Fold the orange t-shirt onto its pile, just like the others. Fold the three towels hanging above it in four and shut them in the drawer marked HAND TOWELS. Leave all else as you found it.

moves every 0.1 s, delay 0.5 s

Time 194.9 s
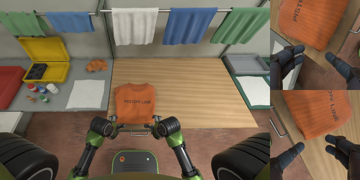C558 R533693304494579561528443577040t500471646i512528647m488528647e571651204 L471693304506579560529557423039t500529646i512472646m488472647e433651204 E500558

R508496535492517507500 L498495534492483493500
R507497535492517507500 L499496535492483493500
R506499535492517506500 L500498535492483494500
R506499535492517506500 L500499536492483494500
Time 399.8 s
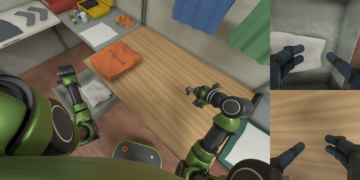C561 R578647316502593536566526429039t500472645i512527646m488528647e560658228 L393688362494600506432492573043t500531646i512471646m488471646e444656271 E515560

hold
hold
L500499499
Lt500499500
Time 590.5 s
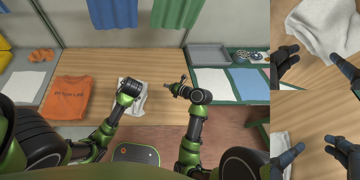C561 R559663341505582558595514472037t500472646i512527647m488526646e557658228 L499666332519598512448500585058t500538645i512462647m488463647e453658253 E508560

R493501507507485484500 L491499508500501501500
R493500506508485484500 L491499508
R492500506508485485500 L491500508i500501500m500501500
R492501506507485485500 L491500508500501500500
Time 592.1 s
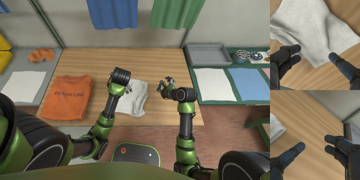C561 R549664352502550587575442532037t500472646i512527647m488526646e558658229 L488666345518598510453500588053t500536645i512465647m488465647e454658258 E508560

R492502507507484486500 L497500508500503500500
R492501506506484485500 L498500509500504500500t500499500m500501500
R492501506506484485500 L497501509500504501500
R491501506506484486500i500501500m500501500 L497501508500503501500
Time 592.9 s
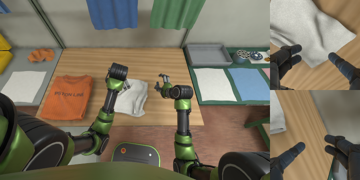C561 R542665357480538591530415542037t500472646i512527647m488526646e558658233 L485666352517598508461499592051t500535646i512466647m488466647e455657263 E508560

R491501506505484486500 L497501508500504500500t500496499i500503499m500503499
R491501506505483485500 L498502508500503501500t500499500i500501500m500501500
R492501506505483485500 L498502509500503501500
R492502506505483486500 L498503509500503501500t500500501
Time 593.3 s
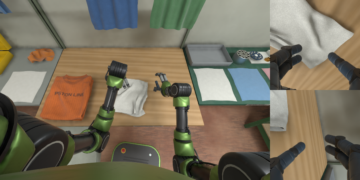C561 R539666360468536588506408539038t500472646i512527647m488527646e558658236 L484667355515599507465499594050t500534646i512467647m488467647e456656265 E508560

R492502506505483486500 L498503508499503501500m500501500
R492501506505483486500 L498503507499504501500m500501500
R492501506505483486500 L498502508
R492501506505483486500 L498503508500504501500i500501500m500501500
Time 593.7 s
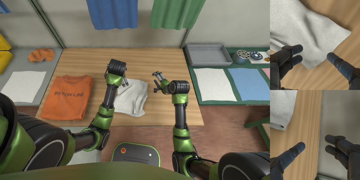C561 R536667362457537582482407532038t500472646i512527647m488527646e558658240 L484668358515599506469499595047t500532645i512468646m488468646e456656267 E508560

R492501506505483486500 L498503508500504501500
R493501506505483486500 L498503507499504501500
R493502505504483485500 L499503507499503500500
R493502505504483485500 L499503508499503500500i500501500m500501500
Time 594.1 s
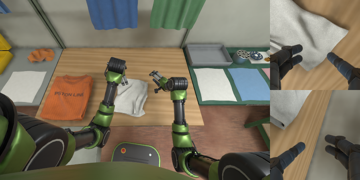C561 R532668365446540574460410520038t500472646i512527647m488527646e558658244 L483669362514599504473500596047t500532646i512468647m488468647e456655270 E508560

R492502505504483485500 L499504508500503501500
R492502505504483486500 L499504507500504501500
R492503505503483486500 L499504507499504501500
R493503505503483486500t500499500 L498504507499503500500t500498499
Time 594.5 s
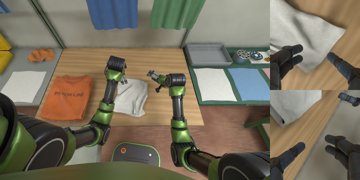C561 R530669367439546565443418504038t500472646i512527647m488527646e557657249 L482671365513599503478500597046t500532646i512469647m488469647e456655272 E508560

R493503505502483485500 L498504508499503500500t500499499i500501500
R493503505502483485500 L499505507499503500500
R492503505502483486500 L499504507499504501500
R492504505502483486500 L499504507
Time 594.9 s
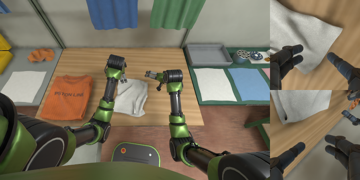C561 R527670369436555553430430487038t500472646i512527647m488527646e557656254 L482672368512599501482501598046t500532646i512469647m488469647e457654274 E508560

R492504504502483486500 L499504507500503501500t500496500i500503500m500503500
R493504504502483485500 L500504506499503500500t500501500i500501500m500501500
R493505504501482485500 L500504506499504500500t500500501
R493505504501482485500 L499504507499504500500t500501500
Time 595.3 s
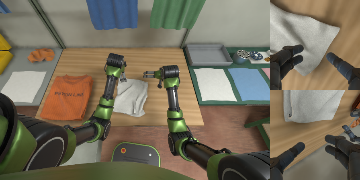C561 R524672370436565541423444469039t500471646i512527647m488527646e555654260 L481674370512599499486503599044t500531645i512470647m488469647e457653277 E508560

R493505504501483486500 L499505507
R493505504500483486500 L499504507499503501500
R492505504500483486500 L500505506499503501500
R493505504500483485500 L500504506499503501500
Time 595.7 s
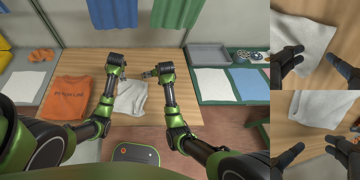C561 R522674372440574531423457454039t500471646i512527647m488527646e553652265 L481676373511599498489504599041t500529645i512471647m488471647e457652279 E508560

R493505503500484486500 L500504505499503500500t500499500m500501500
R494504502499486488500 L500503505500503500500
R495503502499488490500 L500503504
R496503501499490492500 L500502503500502500500
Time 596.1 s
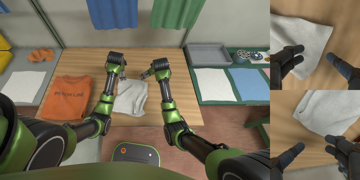C561 R519676373450585517429472435039t500471646i512527647m488527646e551650270 L481678376511599496494505600042t500530645i512471647m488471647e457651281 E508560

R497502501500493495500 L500501502
R498501500500496497500
R499500499500498498500
hold
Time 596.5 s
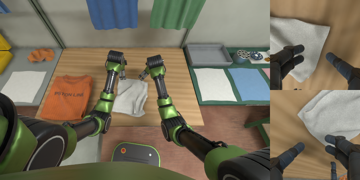C561 R517678375463592508440482422039t500471646i512527647m488527646e548647275 L481679378510599494498506600041t500530645i512471647m488471647e457650284 E508560

hold
hold
hold
hold
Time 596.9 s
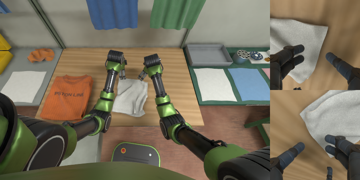C561 R516679375468595505445486418039t500471646i512527647m488527646e546646277 L481680379510599494499507600041t500530645i512471647m488471647e458650284 E508560

R501499499
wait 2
R500500499500499499500t500498500i500502500m500503500 L500500499t500501500i500499500m500499500
R499500499499498498500 L500501500499501500500
R497500499498495497500i500502500 L500503500498501500500
R496501499497493495500 L499505501497501501500
R495503499497491494500 L499508501497502501500
R494506499496490493500 L498510501497502501500
R494509499497490493500 L499512501497502500500
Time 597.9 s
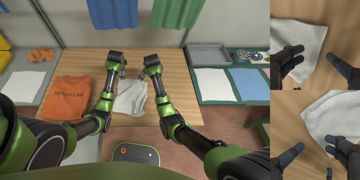C561 R516679375469595504446486417040t500471646i512528647m488528646e546646277 L481680379510599494499506600041t500530645i512471647m488471647e457650284 E508560

R494512499497490493500 L499514501497502500500
R496515499497492494500 L499515501
R497516499498493495500 L499515500499501500500
R498517499499496497500 L500515499
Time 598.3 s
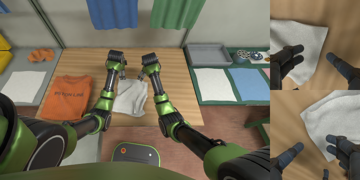C561 R515680375473596500450486414043t500469646i512529647m488530646e544644279 L480682379509599491500509600043t500530645i512470647m488471647e458649286 E508560

R498519499499497498500 L500516499
R499519499 L500515499
R500518499 L500513499
R501515499 L500510499
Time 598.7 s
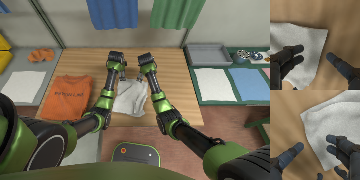C561 R513685375483598492461486409043t500469646i512529647m488530646e542642282 L480687380509599486503513599043t500530645i512470647m488471647e458649287 E508560

R501511498 L501506499
hold
hold
L500500499
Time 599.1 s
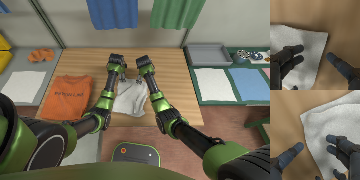C561 R513691375487599490465486408043t500469646i512529647m488530646e541642282 L480693380509599486503514599043t500530645i512470647m488471647e457649287 E508560

hold
hold
hold
R500501499 L501500498499500501500
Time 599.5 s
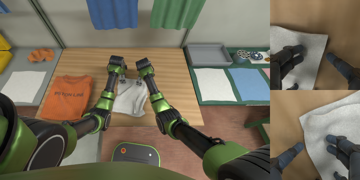C561 R513696375487599490465486408043t500469646i512529647m488530646e541642282 L480696380509599486503514599043t500530645i512470647m488471647e457649286 E508560

R500502499501500500500 L501501498
R500502499 L501502498
R500503499
Rt500499500 L500503498t500501501
hold
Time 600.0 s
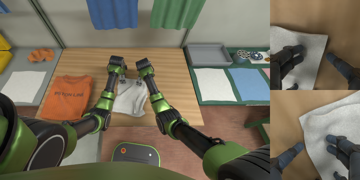C561 R513696375487599490465486408043t500469646i512529647m488530646e541642282 L480696380509599486503514599043t500530645i512470647m488471647e457649286 E508560

L500502499
Rt500499500
R499502498t500503500i500497500m500497500 L500503498t500497499i500503499m500503499
R499502497499500500500t500508499i500493499m500494499 L500503497t500493498i500506499m500506499
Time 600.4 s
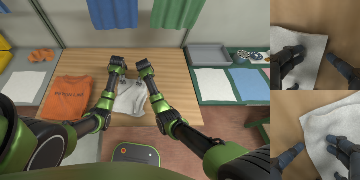C561 R513697375487599491465487407043t500470645i512530647m488530646e541642282 L480696380508599486503514599043t500530645i512470647m488471647e457649287 E508560

R499502496t500513497i500489498m500490498 L500502495t500487497i500511498m500511498
R499501495498500501500t500519494i500484496m500485496 L500501495t500487497i500510498m500510498
R499500496t500516494i500485496m500486496 L500500496498500500500t500484495i500514497m500514497
R499501497498500501500t500512496i500488497m500489497 L500500497t500487496i500513497m500512497
R500501497t500505500m500493500 L500501497498500500500t500490497m500510498
R500501497498500501500t500501502i500496500m500497501 L500502496498500500500t500495500i500507499
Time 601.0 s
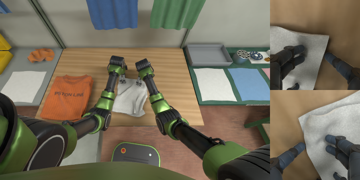C561 R512697375487599491465487407039t500472645i512528647m488528646e541642282 L480697381508599486503514599038t500528645i512472646m488473646e457649287 E508560

R500501496498500501500 L500501497498500500500t500498501i500504500m500504500
R499502496497500501500t500501501i500496500m500497500 L500501496497500500500
R499502496497500501500 L500502496496500500500
R499502496497500501500t500503500i500496500m500496500 L500502496496500500500t500496499i500505499m500504499
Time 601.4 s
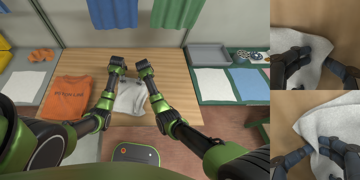C561 R512697374486598489465485408006t500491639i512514643m488514643e541642282 L480697379508598484503516599009t500511640i512485644m488485644e457649287 E508560

R500502496496500501500t500506498i500493498m500494498 L500502496496500501500t500494499i500506499m500506499
R500502496496500502500t500509497i500491497m500492497 L500502496496500501500t500492498i500508498m500507498
R500502496495500502500t500510496i500490497m500491497 L500502496495500501500t500491497i500509497m500509497
R499502496495500502500t500510496 L500502496495500500500t500490495i500510496m500510496
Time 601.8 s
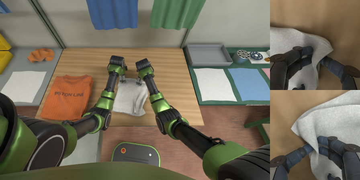C561 R512697373485598486465482408004t500491641i512512644m488512644e541642282 L480697378508598481503519598004t500509641i512488644m488489644e457649287 E508560

R500502496495500502500i500489496 L500502496494500500500i500511496
R500502496494500502500t500511495m500491496 L500502496494500500500
R500502496494500502500 L500501496494500500500t500490496
R500502496494500502500i500489496m500490496 L500501496494500500500
